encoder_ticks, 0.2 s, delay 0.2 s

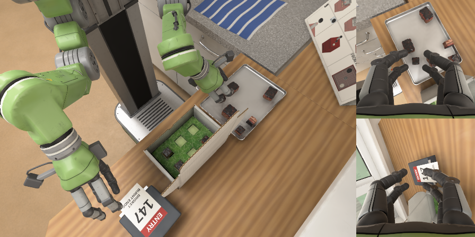R joints 28 -24 83 78 145 124 -52, 520 -394 188, 59 -16 -79, -76 21 -61, 32, tips 18 -24 146, 18 24 147, -18 24 147, -18 -24 147. L joints -40 -14 83 44 74 157 -72, 473 52 90, 26 50 -83, 89 -46 0, 32, tips 18 24 146, 18 -24 147, -18 -24 147, -18 24 146. Torso joints 723. Base. Camera 653 -288 652, -33 26 -91, 69 72 -4
2370,1775,2989,2938,3698,3458,1454,32,18,-24,146,18,24,147,-18,24,147,-18,-24,147,1597,1893,2991,2551,2892,3836,1229,32,18,24,146,18,-24,147,-18,-24,147,-18,24,146,723,0,0,2048

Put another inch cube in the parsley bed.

2370,1777,2993,2935,3695,3462,1452,32,18,-24,147,18,24,147,-18,24,147,-18,-24,147,1611,1887,2984,2547,2930,3801,1270,32,18,23,146,18,-24,146,-18,-24,146,-18,24,147,721,0,0,2048
